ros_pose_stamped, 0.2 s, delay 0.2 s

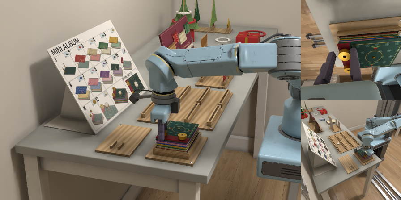R 430 363 68, 0 0 -100, 11 -99 0, 33. Camera 28 1584 683, 32 -87 -38, -94 -33 -2
pose: {position: {x: 0.4303, y: 0.3632, z: 0.0682}, orientation: {x: -0.998, y: -0.057, z: 0.000, w: 0.001}}
gripper: {position: 0.0334}

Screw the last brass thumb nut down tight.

pose: {position: {x: 0.4405, y: 0.3681, z: 0.0682}, orientation: {x: -0.894, y: -0.449, z: 0.000, w: 0.001}}
